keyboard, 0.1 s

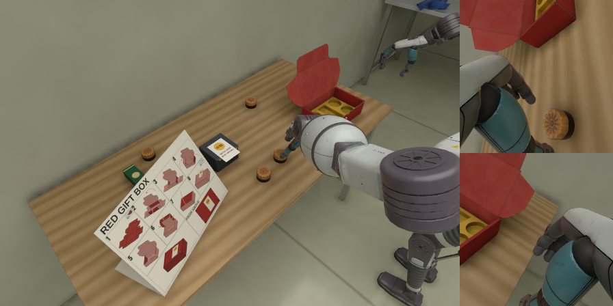R 726 743 1223, -18 98 -8, -77 -8 63, 70, tips 21 13 153, 30 103 155, 6 104 155. L 192 825 820, -40 91 14, -33 0 -94, 49, tips 21 -10 153, 21 -106 155, 8 -54 93. Base. Camera 1697, -3 72 69, 100 4 0

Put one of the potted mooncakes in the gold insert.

L> a3 f6 w4
